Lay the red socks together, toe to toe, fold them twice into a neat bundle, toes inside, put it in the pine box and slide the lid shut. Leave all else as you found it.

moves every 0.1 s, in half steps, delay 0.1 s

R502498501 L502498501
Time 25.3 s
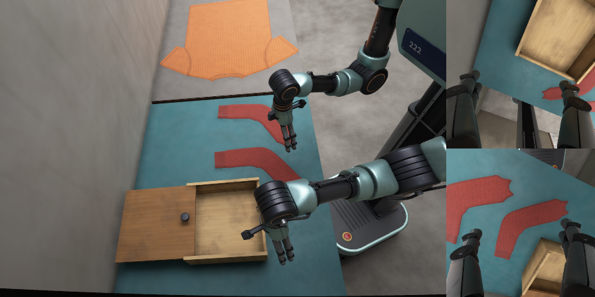C558 R523706393500600500540500408126t500425646i512574647m488574647e594673420 L507691300500600500460500592126t500575645i512426647m488426647e583647321

R502492501 L502492501
R502478501e496482498 L502478501e499480497
R503462499e498464499 L502462501e499462497
R503456499e498454499 L504454502e499452497
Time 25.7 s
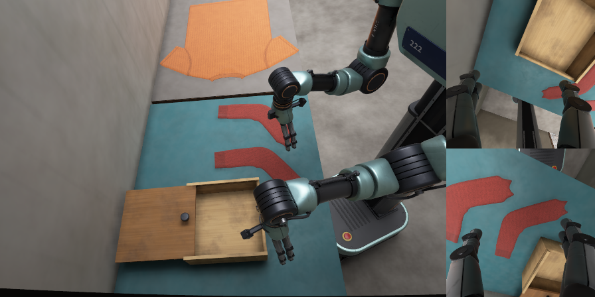C558 R523703393500600500540500408126t500425646i512574647m488574647e593672419 L507688300500600500460500592126t500575645i512426647m488426647e583646321

R504462502e499458502 L504462500e499458497
R504476502e497472501 L504474500e499472497
R502490501
L502498501
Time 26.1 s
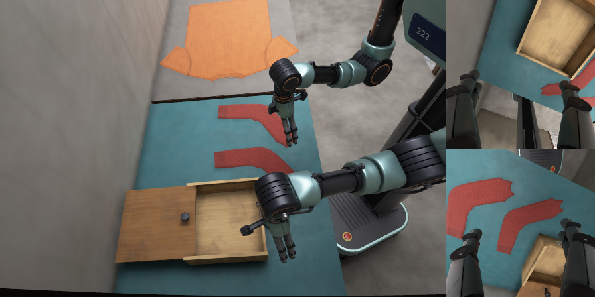C558 R523697393500600500540500408126t500425646i512574647m488574647e594664420 L508682300500600500460500592126t500575645i512426647m488426647e583638321

hold
hold
hold
B500498500
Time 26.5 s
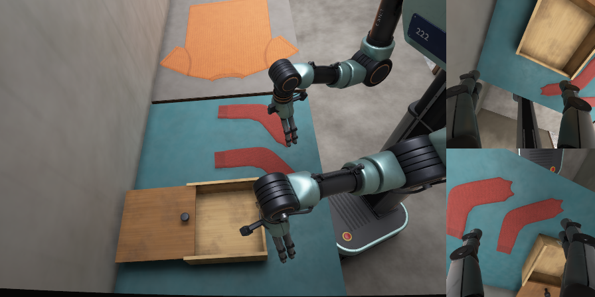C558 R523697393500600500540500408126t500425646i512574647m488574647e594664420 L507682300500600500460500592126t500575645i512426647m488426647e583638321

B499493501
B497485503
B496476505
B495467507
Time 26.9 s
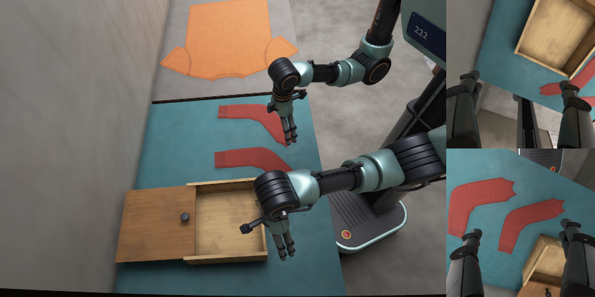C558 R522697395500600501541500409126t500425646i512574647m488574647e593664422 L507682302500600501459500591126t500575645i512426647m488426647e583638323

B494459508
B493453510
B492447511
B491441512
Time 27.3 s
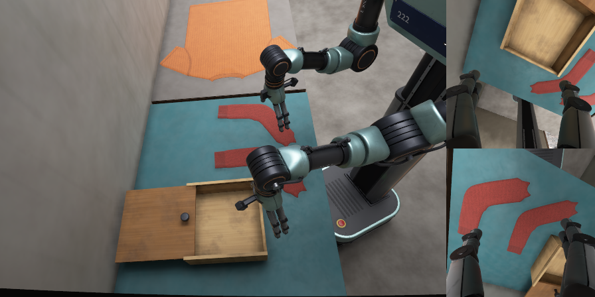C558 R517697410500600500543500410126t500425646i512574647m488574647e588664437 L504682317500600500457500590126t500575645i512426647m488426647e580638338

L501498503 B490437513
B490433514
B489429515
B489428514
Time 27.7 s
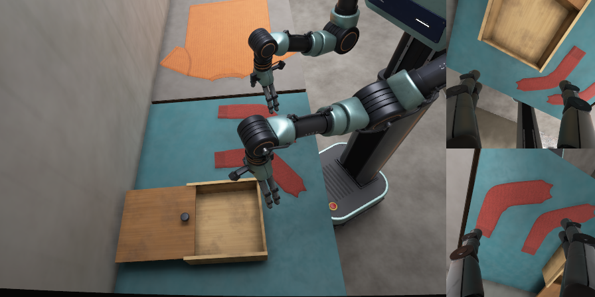C558 R509697431500600500546500411126t500425646i512574647m488574647e579664460 L500682337500600500453500589126t500575645i512426647m488426647e575638361

B489425515
B490426515
B490428515
B489430514
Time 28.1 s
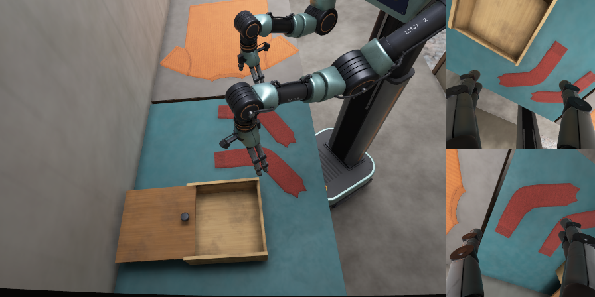C558 R499697456500600500550500414126t500425646i512574647m488574647e567664487 L494682362500600500450500586126t500575645i512426647m488426647e567638388

B489432514
B490436513
B491441512
B492448511
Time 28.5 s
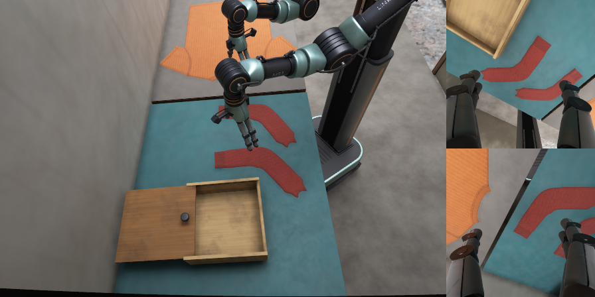C558 R489697478500600500554500416126t500425646i512574647m488574647e556664512 L487682383500600500446500584126t500575645i512426647m488426647e560638413

B493454510
B494461508
B495469506
B497477504
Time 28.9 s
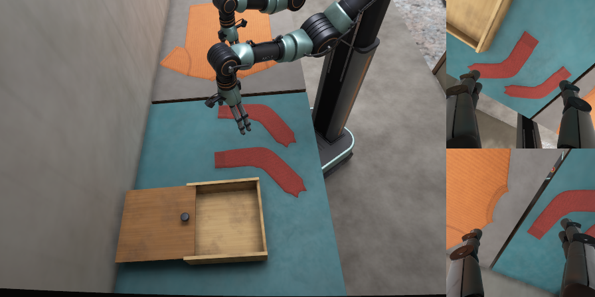C558 R481697492500600500556500417126t500425646i512574647m488574647e547664529 L482682398500600500444500583126t500575645i512426647m488426647e554638430

B498485503
hold
hold
hold
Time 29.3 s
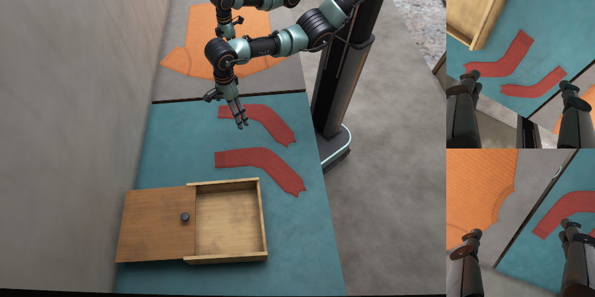C558 R479697496500600500556500417126t500425646i512574647m488574647e544664535 L481682402500600500444500583126t500575645i512426647m488426647e551638436

hold
hold
hold
R498504499498496499500t500503500i500497500m500497500 L510506502499514502500t500497500i500504500m500504500
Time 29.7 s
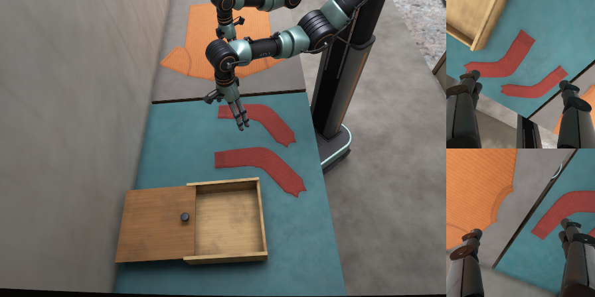C558 R479697495500600500556500417126t500425646i512574647m488574647e544664535 L481682401500600500444500583126t500575645i512426647m488426647e551638436

R498508490497492501500t500512500i500489500m500489500 L522516499500528504500t500488500i500512500m500512500
R494514478495486502500i500489500m500489500 L539530495502546505500t500488500i500512500m500512500
R492522468491480501500t500510499i500489499m500489499 L550538491503562508500t500490500i500511500m500511500
R487534460489474500500t500507499i500490499m500490499 L556546491503570508500t500493500i500511500m500511500
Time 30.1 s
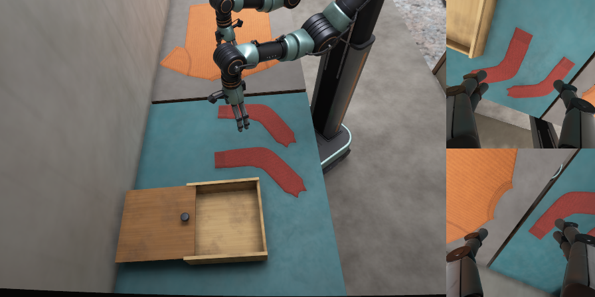C558 R478700492500600497562498422109t500436646i512563647m488563647e543664534 L486687401497600501465498594108t500564646i512438647m488438647e555643437

R482544451487466501500t500506500i500489500m500489500 L559552495503576508500t500494500i500511500m500511500
R479550447485462500500t500506500i500488500m500488500 L560554497502576510500t500495500i500511500m500511500
R478552445484462502500t500506500i500488500m500488500 L559556499502576510500t500494500i500511500m500511500
R479554447486464503500t500507500i500488500m500488500 L559558504503578508500t500493500i500511500m500511500
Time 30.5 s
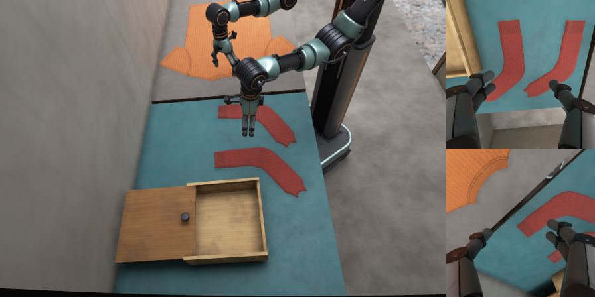C558 R474710482502599488579491440087t500444646i512549647m488549647e539663532 L498698399492600506519495598088t500556646i512451647m488451647e567652437

R482552451488466503500t500508500i500488500m500488500 L555554504501576507500t500491500i500511500m500511500
R484546456489470504500t500509500i500488500m500488500 L550548506499578506500t500491500i500512500m500512500
R485540463492474503500t500509500i500489500m500489500 L541542507496578505500t500491500i500512500m500512500
R488538467492476503500t500509500i500495500m500495500 L535538509494578504500t500491500i500505500m500505500
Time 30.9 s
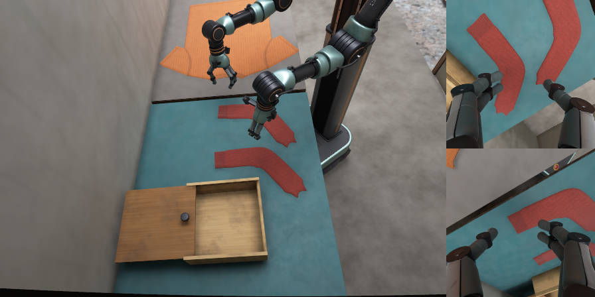C558 R470720471504598481591489461063t500454646i512535647m488535647e533662529 L508709400493599511568497573064t500546646i512465647m488465647e578658437

R486540468491476505500t500510500i500496500m500496500 L537540511494578504500t500491500i500504500m500504500
R487542468493478506500t500512500 L538542512494576504500t500489500
R487542468494478504500t500503500i500496500m500496500 L540544513494576504500t500497499i500505499m500505499
R490534472494482504500t500510498i500490498m500490498 L541546515495578502500t500490498i500510498m500510498
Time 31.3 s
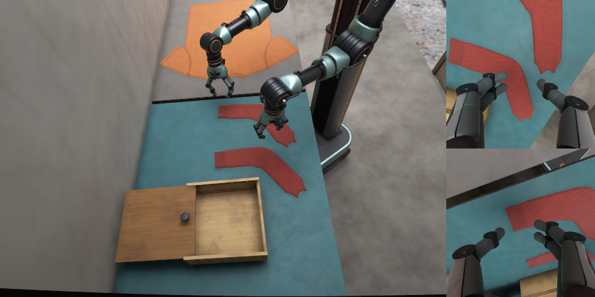C558 R466729464505597478597490477046t500466646i512530647m488530647e528660525 L516718402495599510596502527047t500534646i512470647m488470647e584660440

R492526479497486503500t500503500i500498500m500498500 L541548515495578502500t500497499i500502499m500502499
R496522485497488503500t500510498i500495499m500495499 L540548517494578504500t500490498i500504499m500504499
R496520485497488503500t500499501i500505501m500505501 L540548517494578504500t500500501i500495501m500495501
R496520485497490503500 L539546517494576504500
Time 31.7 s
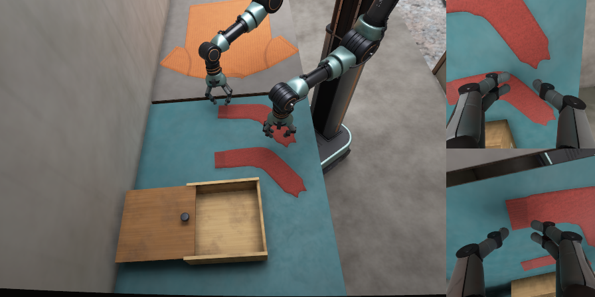C558 R465735459506597476599491488033t500473644i512524646m488524646e522658521 L524728405498600508596504471035t500527644i512476646m488476646e591662444

R494520484497490501500 L541546515494576504500
R496518485497490501500 L539546515494574504500
R496516489497490503500 L535540515496566505500
R498512490497492501500 L528532512497552503500
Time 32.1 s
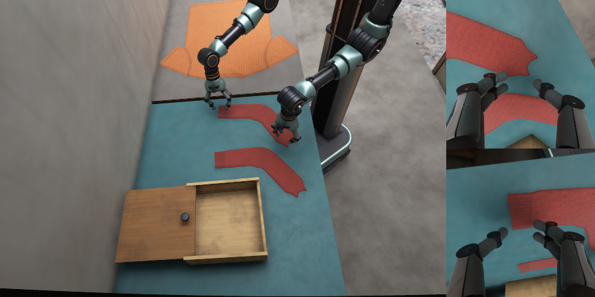C558 R463740456507596474600492496041t500470646i512529647m488529647e518655518 L532738408498600504568504426041t500530646i512471647m488471647e597664448

R498508495497496501500 L520522509497536501500
R499502497 L511510505497520501500
hold
L502498501500500500500
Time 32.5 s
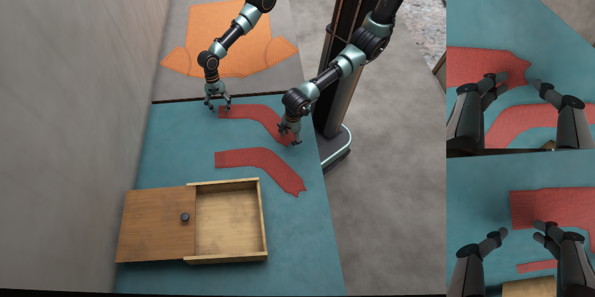C558 R463742455507596473600492498041t500470646i512529647m488529647e515654517 L535742409498600503549504413041t500530646i512471647m488471647e601664450

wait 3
L502496501
R504496502
hold
hold
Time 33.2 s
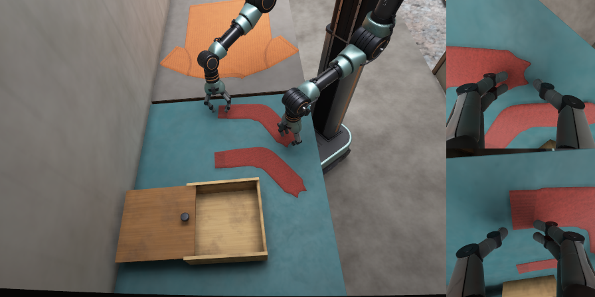C558 R463741455507596473600492498041t500470646i512529647m488529647e516654517 L535742409498600503549504413041t500530646i512471647m488471647e601664450

hold
hold
R503502503502500501500 L501502503
R503506503 L503506503
R503508503504500500500 L504508506
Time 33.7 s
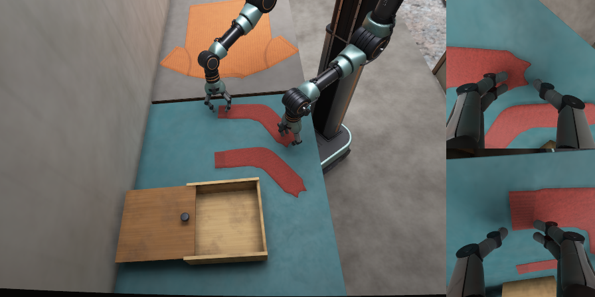C558 R463742455507596474600493498041t500470646i512529647m488529647e516654517 L535742409499600504549504413041t500530646i512471647m488471647e601664450

R503508503 L505508504
R503508503504502502500 L503508503
R505508504504502502500 L503508503
R505506504504500502500 L502508505
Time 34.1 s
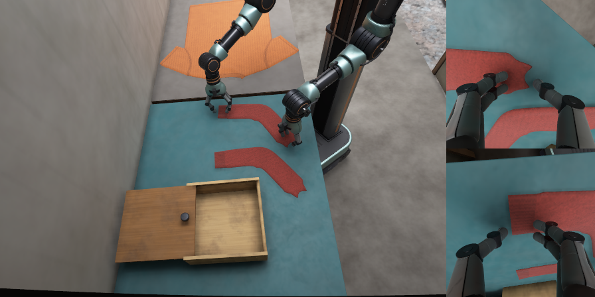C558 R463744456506597477600493497041t500470646i512529647m488529647e515653516 L536744410499600503549504413041t500530646i512471647m488471647e601664450

R505508504504500500500 L504510506
R505508504504502500500 L505508504
R503508503 L503508503
R501508503502500501500 L503508503
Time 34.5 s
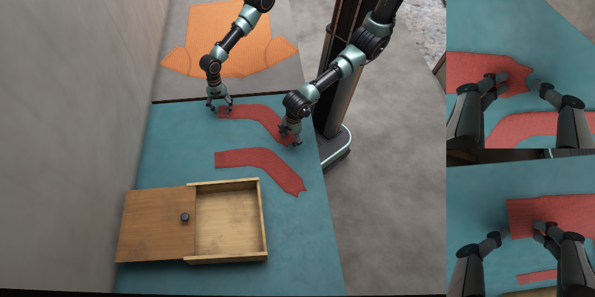C558 R464746456506598479600493496041t500470646i512529647m488529647e514652515 L536747411498600503549504413041t500530646i512471647m488471647e601664450

R501508503 L503508503
R502506501 L502508501
R502498501 L502498501
R504496502
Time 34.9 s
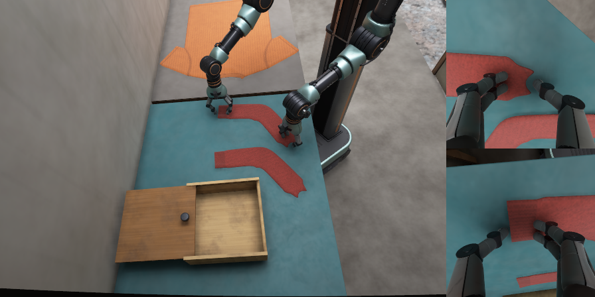C558 R464748456506598480600494497041t500470645i512529647m488529647e512651514 L537748411499600503549504413041t500529645i512471647m488471647e601664450

L500498500
R502498501
hold
hold
R508498501t500503500i500497500m500497500 L500500504t500497500i500502500m500502500
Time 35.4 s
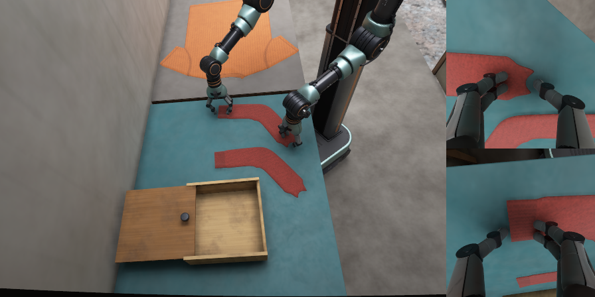C558 R464747456506598480600493497042t500470646i512529647m488529647e513651514 L536748411499600504549504413042t500530646i512471647m488471647e601664450

R510500502t500505500i500495500m500495500 L497500507t500495500i500505500m500505500
R511500500t500505500i500495500m500495500 L496500509t500494500
R510500502t500505500i500495500m500495500 L497500507t500494500i500505500m500505500
R510500502t500505500i500495500m500495500 L497500507t500494500i500505500m500505500
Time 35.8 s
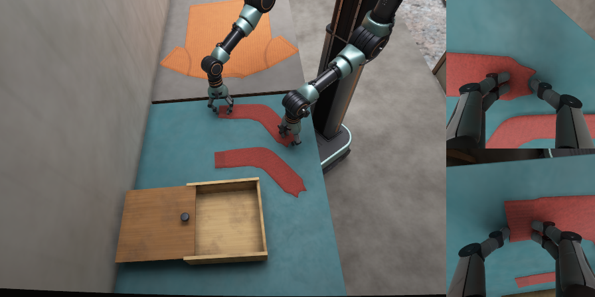C558 R465748456506598480600493497033t500474646i512524647m488524647e514652514 L536748412499600503549504413033t500525646i512475647m488475647e600664451

R508500501t500505500i500495500m500495500 L497500507t500494500i500505500m500505500
R508498501t500505500i500495500m500495500 L497500507t500494500i500505500m500505500
R510498502t500505500i500495500m500495500 L499500508t500494500i500505500m500505500
R508498501t500505500i500495500m500495500 L499500508t500494500i500505500m500505500
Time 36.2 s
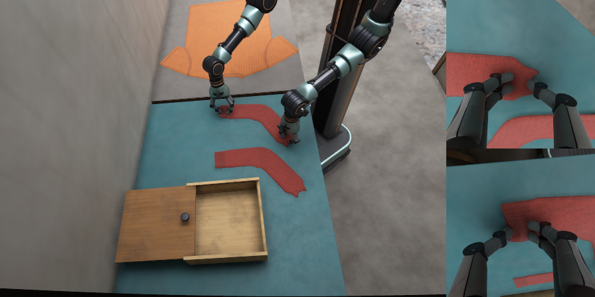C558 R467748456506598480600493497021t500480646i512518647m488518647e516653515 L535748413499600503549504413020t500518646i512481646m488481646e600664452

R508498501t500505500i500495500m500495500 L499500508t500494500i500505500m500505500
R508498501t500505500i500495500m500495500 L497500507t500494500i500505500m500504500
R508498501t500505500i500495500m500495500 L499500506t500494500i500504500m500504500
Rt500505500i500495500m500495500 L500500504t500495500i500504500m500504500
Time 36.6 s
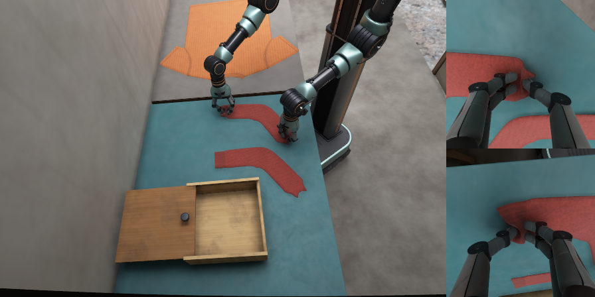C558 R468748456506598480600493497009t500486646i512513647m488513647e518654515 L534748414498600503549504413007t500511646i512487646m488487646e599664453

Rt500505500i500495500m500495500 L500500504t500494499i500504500m500504500
R502498501t500505500i500495500m500495500 Lt500494499i500505500m500504500
R503496499t500506500i500495500m500494500 L500496500t500495500m500504500
R499482497499502497500t500506500i500495500m500494500 L499482497t500496500i500505500m500504500
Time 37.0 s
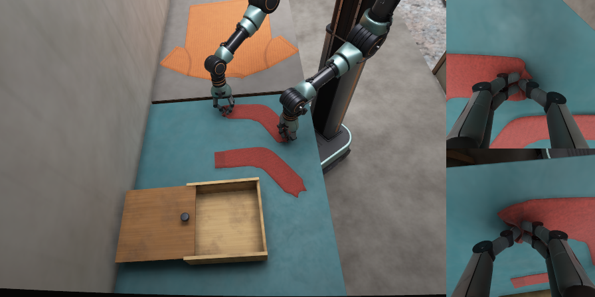C558 R469747456506598480600493497000t500492646i512508647m488507647e518654515 L534748415498600504549504413000t500505645i512491647m488491646e599664453

R496464494496502494500t500506499i500494499m500494499 L496466494500498500500i500506500m500505500
R495452491494502493500t500503499i500493499m500494499 L492454492i500506499m500506499
R494448493495502491500t500507497i500495498m500494497 L492448492t500498499i500508499m500506499
R494452493497502492500t500510496i500493497m500492497 L492450494m500507500
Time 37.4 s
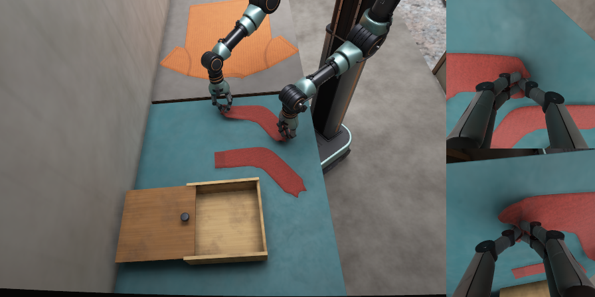C558 R468740455510597477599489495000t500492647i512506648m488506648e519655516 L533741413498600504550504414000t500505647i512493648m488493647e599664453

R494460493496502494500 L493460495498500499500t500494498i500505498m500503499
R498474495m500492497 L495474496t500489496i500507496m500506497
R500490500499500497500 Li500507496
hold
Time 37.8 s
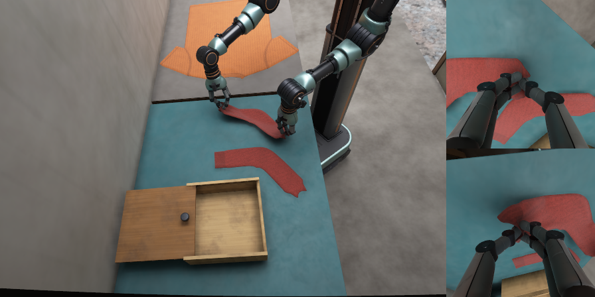C558 R467734453513596475599485495000t500493647i512506648m488505648e518655516 L531734412499600503550503414000t500505647i512494648m488494648e598664454

hold
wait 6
B503503502
B510510507
B521522514
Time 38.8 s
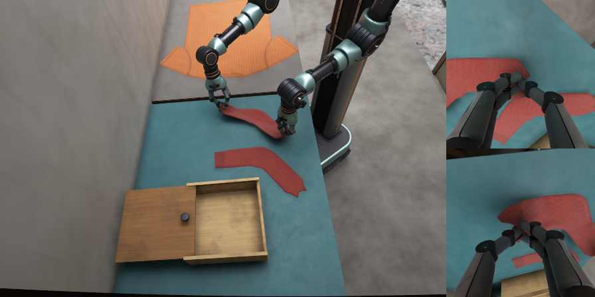C558 R467734453514596475599485495000t500493647i512506648m488505648e518655516 L532734412499600503550503414000t500505647i512493648m488494648e598664454

B532532521
B539540525
R501502487 B541542527
R501500498502500501500 B539541526
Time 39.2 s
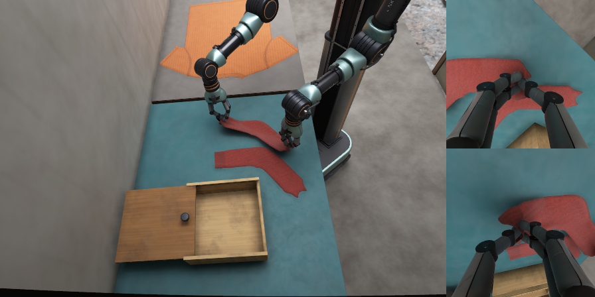C558 R467733431515596476599485500000t500493647i512506648m488505648e515654496 L534734394499600502555503416000t500505647i512493648m488494648e598664438

L504496506 B534534523
R505494513 B525525517
B514514510
hold
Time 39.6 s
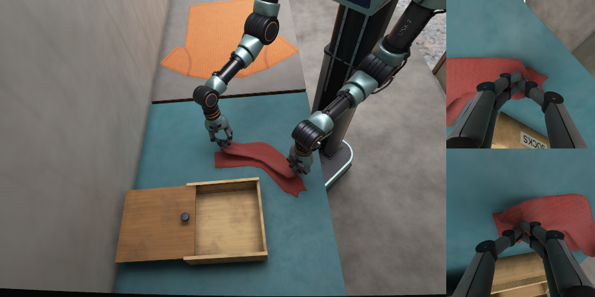C558 R469734401516596478599485507000t500493647i512506648m488505648e513655471 L539735368498600503560504420000t500505647i512493648m488494648e600664419

hold
hold
hold
hold
